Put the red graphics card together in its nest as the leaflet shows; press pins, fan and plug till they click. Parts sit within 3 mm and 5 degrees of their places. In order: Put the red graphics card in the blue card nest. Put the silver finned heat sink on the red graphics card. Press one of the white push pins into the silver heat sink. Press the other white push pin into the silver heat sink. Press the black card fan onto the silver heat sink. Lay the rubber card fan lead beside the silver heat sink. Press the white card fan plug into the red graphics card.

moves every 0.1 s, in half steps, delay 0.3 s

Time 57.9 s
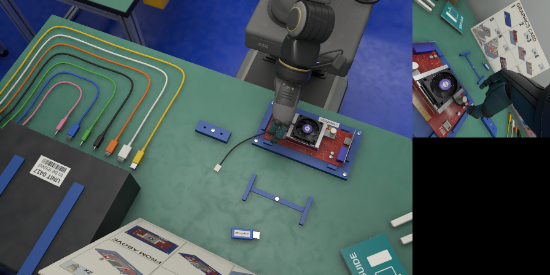C564 R517684343480598504476499403022t513516605i513566605m505536563e541609440

R479544500t500504499i500495499m500500498
R492538500t500501500i500498500m500501500
R498524501500500500500t500502500i500496500
Rt500503501
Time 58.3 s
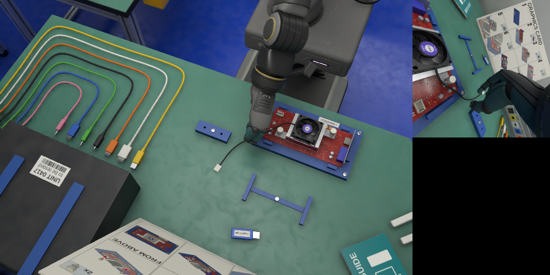C564 R508690343470595504485499401011t513522604i513556605m505536562e540610436

Rt500501500i500499500
Rt500505499i500496499m500500498
Rt500501500i500499500m500499500
Rt500505499i500496499m500500499
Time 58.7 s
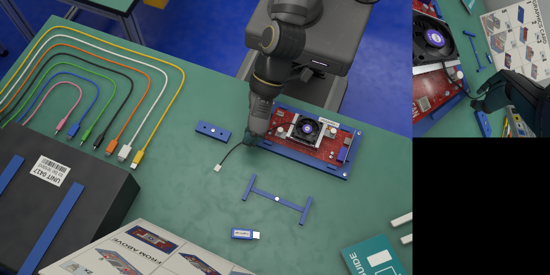C564 R508693343470595504485499401005t513527604i513552605m505537562e540610434

Rt500500501i500501501m500500501
R498500499t500502500i500498500
R498508499t500498501i500502501
R498518499502500499500
R498522501
R498520501t500499500
hold
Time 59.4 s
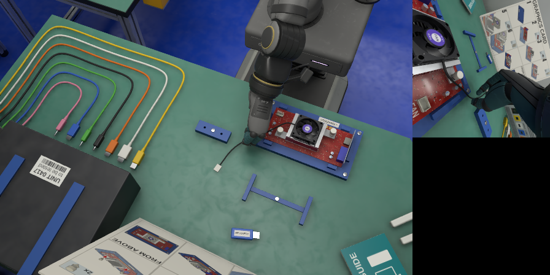C564 R508694343470595504485499401004t513528605i513551605m505537562e540610433

hold
hold
Rt500504500i500496500
Rt500506500i501494500
